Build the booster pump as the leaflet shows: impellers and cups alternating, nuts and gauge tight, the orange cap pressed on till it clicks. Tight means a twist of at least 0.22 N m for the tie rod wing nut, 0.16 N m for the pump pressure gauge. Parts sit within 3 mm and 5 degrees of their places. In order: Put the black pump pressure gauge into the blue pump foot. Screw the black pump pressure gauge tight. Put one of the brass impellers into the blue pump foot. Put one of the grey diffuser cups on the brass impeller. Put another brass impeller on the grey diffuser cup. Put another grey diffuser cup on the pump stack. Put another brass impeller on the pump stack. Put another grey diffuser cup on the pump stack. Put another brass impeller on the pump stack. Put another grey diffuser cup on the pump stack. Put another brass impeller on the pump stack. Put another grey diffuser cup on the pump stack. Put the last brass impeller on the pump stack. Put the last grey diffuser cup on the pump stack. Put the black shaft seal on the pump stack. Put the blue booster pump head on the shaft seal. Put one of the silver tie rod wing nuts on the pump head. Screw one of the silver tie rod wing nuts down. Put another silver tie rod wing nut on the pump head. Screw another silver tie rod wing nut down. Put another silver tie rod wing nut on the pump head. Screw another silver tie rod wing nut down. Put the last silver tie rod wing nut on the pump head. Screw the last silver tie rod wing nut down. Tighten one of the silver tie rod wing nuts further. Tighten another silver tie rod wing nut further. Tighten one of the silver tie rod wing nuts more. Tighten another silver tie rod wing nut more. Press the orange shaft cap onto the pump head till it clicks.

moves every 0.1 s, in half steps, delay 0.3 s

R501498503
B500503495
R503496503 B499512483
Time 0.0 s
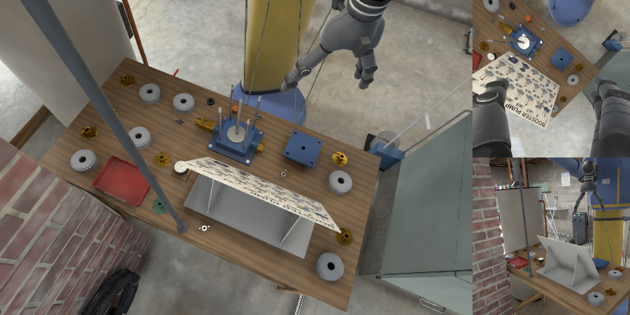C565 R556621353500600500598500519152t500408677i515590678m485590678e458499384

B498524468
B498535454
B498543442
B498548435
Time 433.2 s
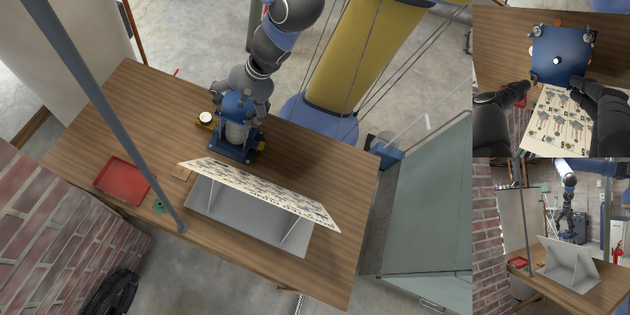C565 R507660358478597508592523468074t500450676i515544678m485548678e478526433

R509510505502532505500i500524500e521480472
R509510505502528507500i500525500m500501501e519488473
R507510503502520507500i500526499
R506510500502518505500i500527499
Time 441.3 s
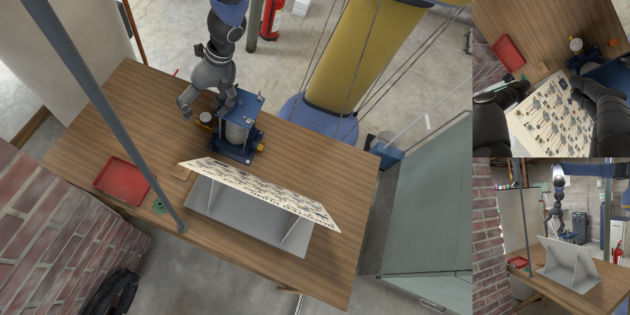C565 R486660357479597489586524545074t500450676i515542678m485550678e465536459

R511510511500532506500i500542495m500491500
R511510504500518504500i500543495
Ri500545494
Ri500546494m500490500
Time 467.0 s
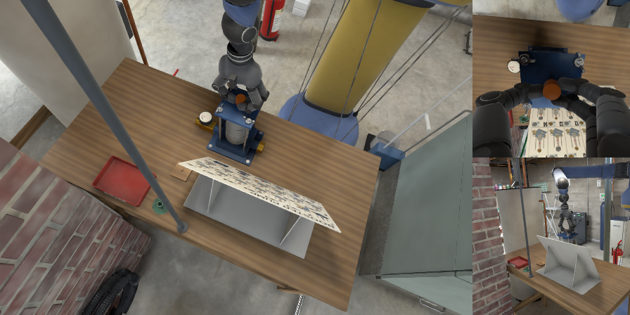C565 R511666368507600498591493460013t500479659i515519661m485510659e463546464

hold
R502498501
Rm500499501
hold
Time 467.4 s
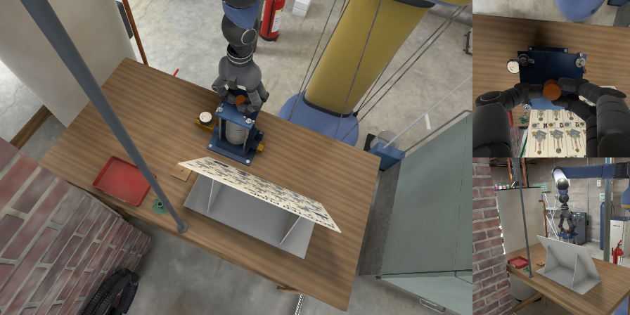C565 R511667368507600498591493460013t500479658i515519660m485510658e463547463

hold
hold
hold
R504500501
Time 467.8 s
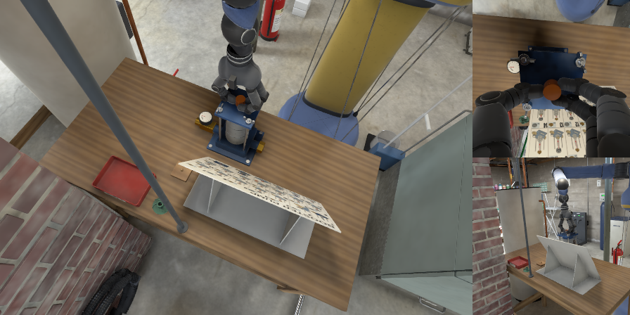C565 R511667368507600498591493460013t500479658i515520660m485510659e463547463

R504504501
R504506501
R504508501
R504510501
R504512501
hold
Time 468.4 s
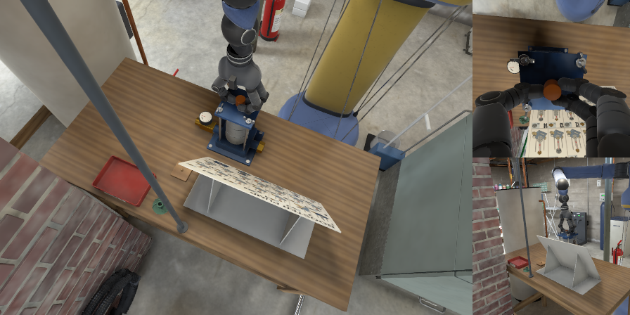C565 R511668368507600498591493460013t500479658i515520660m485510659e463547463

Ri500488496m500495497
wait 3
R504506501
R504504501500500500500
R504500501
hold
hold
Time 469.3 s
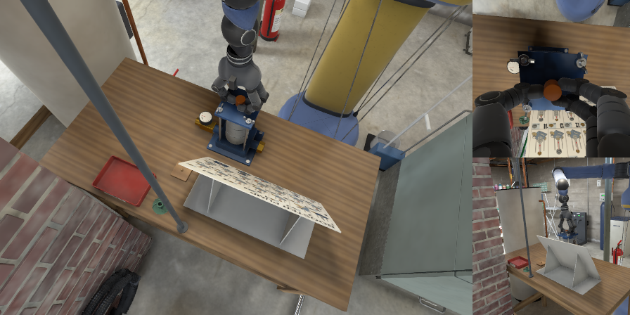C565 R511668368507600498591493460013t500479657i515520660m485510658e463547463

R504496501
hold
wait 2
Rt500507497i500492497m500497498
Rt500501500i500498500m500499500
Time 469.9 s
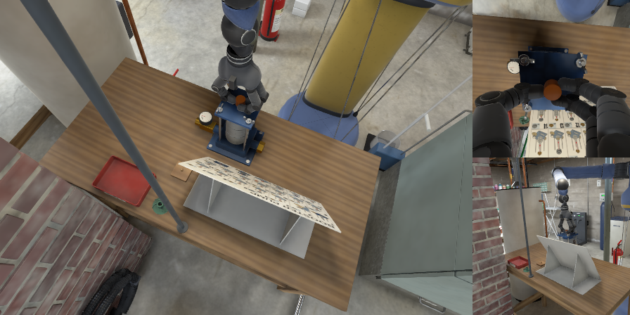C565 R511668368507600498591493460013t500479658i515520660m485510658e463547463

Rt500499500i500501500m500501500
Rt500497500i500503500m500503500
Rt500496500i500504500m500504500
Rt500494500i500506499m500510500
Rt500489500i500511499m500518500
Rt500492500i500508499m500522500
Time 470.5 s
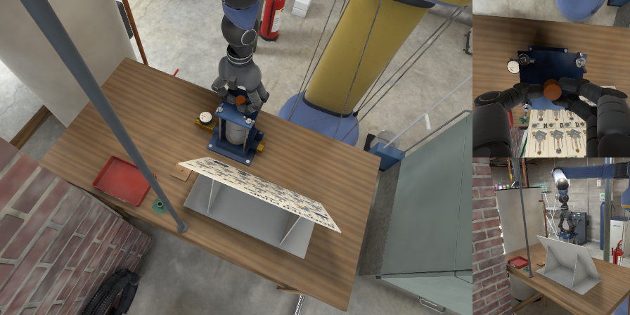C565 R511668368507600498591493460016t500477658i515521661m485511659e463547463

Rt500496501i500504500m500513501
Rt500499500m500504501
R502498501
Rm500498501
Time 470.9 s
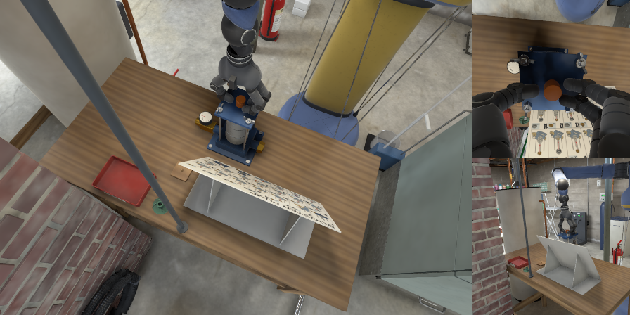C565 R511668368507600498591493460039t500467658i515531660m485528659e463547464

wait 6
R504496500
hold
hold
R504490501t500498500i500502500m500502500
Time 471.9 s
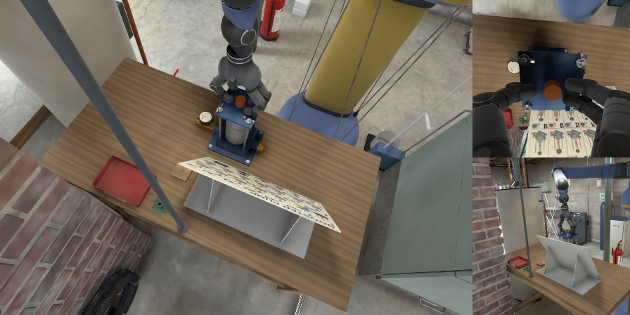C565 R511668368507600498591493460042t500466658i515532660m485531660e463547464

R506480502t500495507i500511512m500511512
R506460502t500489515i500514516m500514516
R507442503t500490515i500510513e502462505
R515430510e503444508
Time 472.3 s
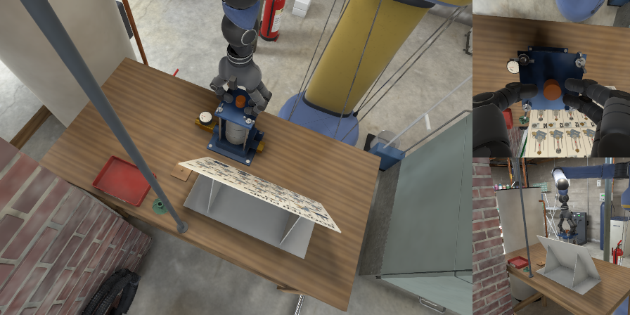C565 R511667368507600498591493460043t500466658i515532660m485532660e463547463

R528426521t500496504e504452512
R541430533t500499500e502468518
R548438542e501474520
R551446541e502462518
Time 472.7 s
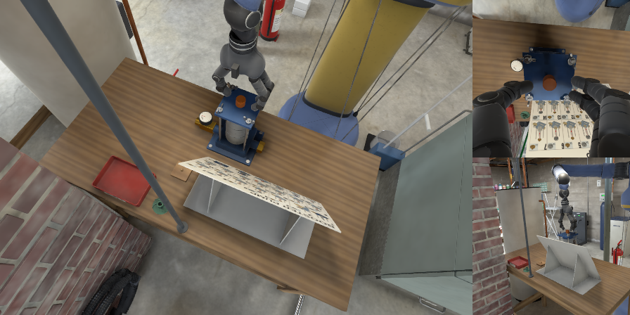C565 R512656369507600497591493460069t500454675i515546676m485546676e463539465

R546456537e503460514
R533468525e503478510
R521480517e502492505
hold
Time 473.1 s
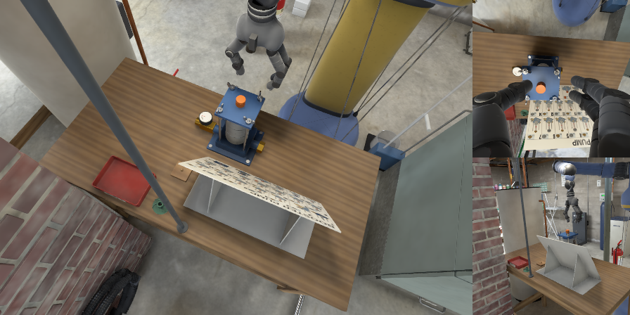C565 R523641378506600497591493460069t500453675i515546676m485546676e464528470

hold
R504498501
hold
hold
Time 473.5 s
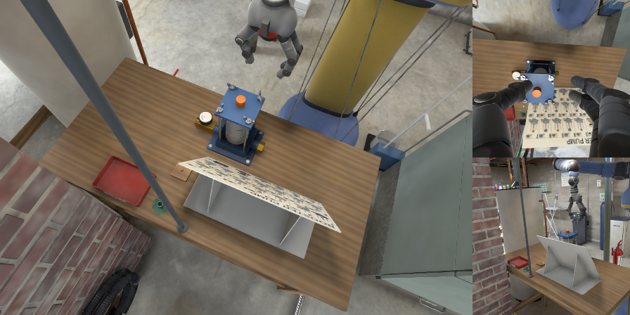C565 R526638381506600498591493460069t500453675i515546676m485546676e464526471

hold
hold
hold
hold
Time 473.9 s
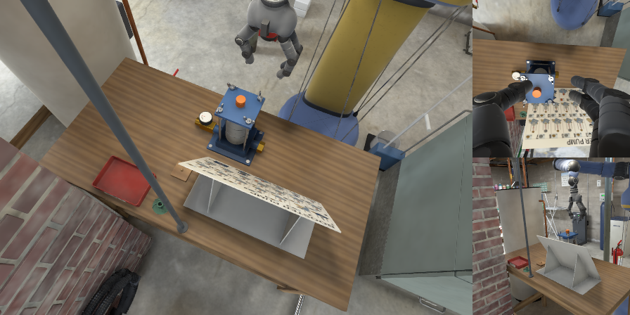C565 R526638381507600498591493460069t500453675i515546676m485546676e464526471

hold
hold
hold
hold
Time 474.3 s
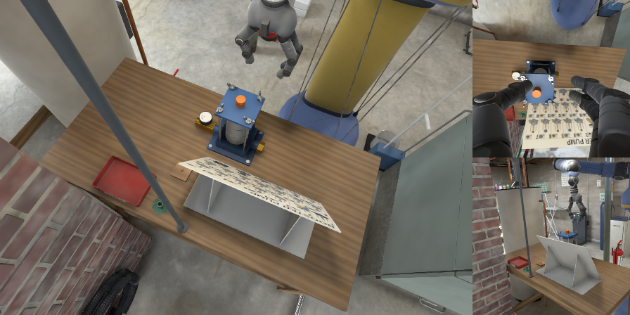C565 R526638381507600498591493460069t500453675i515546676m485546676e464526471

done
